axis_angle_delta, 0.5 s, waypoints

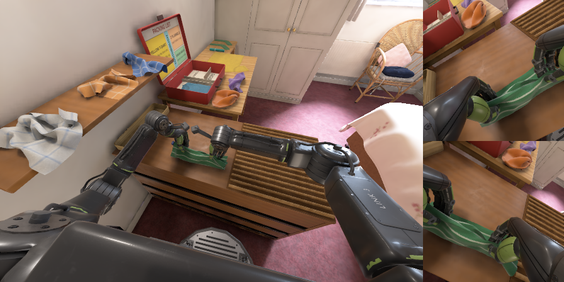R 464 94 753, -24 22 -94, 96 -10 -27, 2, tips 16 41 122, 21 57 125, 4 60 125, -12 55 122, -27 58 109. L 478 235 755, -29 -16 -94, -96 10 28, 6, tips 15 -38 123, 21 -59 125, 4 -58 125, -12 -61 121, -28 -56 110. Base. Head 12 50. Camera 98 18 1315, 63 13 -77, 21 -98 0

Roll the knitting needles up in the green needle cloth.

right position: 2.6 -0.3 -0.9; rotation: 0.09 1.00 0.00 12.7; gripper: 0.0; thumb: 0.0 0.3 0.0; index: 0.0 -0.2 0.0; middle: 0.0 -0.1 0.0; ring: 0.0 0.0 0.0; little: 0.0 -0.1 0.0
left position: 2.5 -0.3 -0.8; rotation: 0.09 1.00 -0.01 12.4; gripper: 0.2; thumb: 0.0 -0.3 -0.1; index: 0.0 0.2 -0.1; middle: 0.0 0.0 0.0; ring: 0.0 0.0 0.0; little: 0.0 0.0 0.0
base: 0.0 0.0 0.0
head: -0.1 0.0
